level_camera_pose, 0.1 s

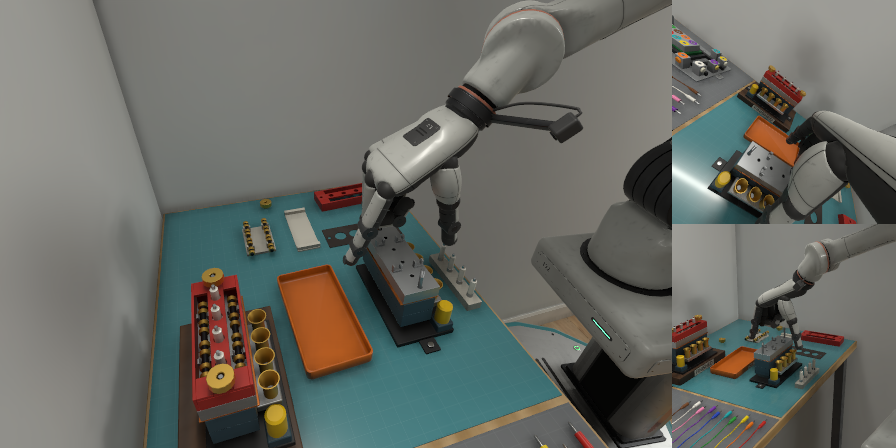R 98 350 427, -1 100 0, -95 -1 -31, 97, tips 22 -15 175, 21 144 178, 9 62 106, -14 57 94, -31 55 84. Base. Camera 462, 1 59 81, 100 -1 0
R525587357499600500405499469097t500500500i500500500m500500500r500500500l500500500 B500500500

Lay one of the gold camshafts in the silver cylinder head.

R525586357499600500405499469087t500510501i500496500r500500499
